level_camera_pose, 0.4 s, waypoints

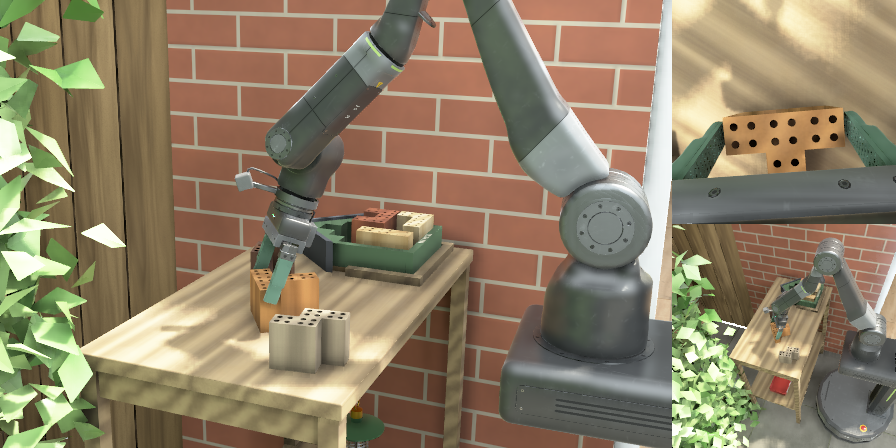R -105 461 1302, -33 94 -8, -24 0 97, 108. Base. Camera 525, 0 27 96, 100 -1 0
R474615576467594492476500597108 B500500500

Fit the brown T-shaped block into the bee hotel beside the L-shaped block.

R474616576467594492476500597068
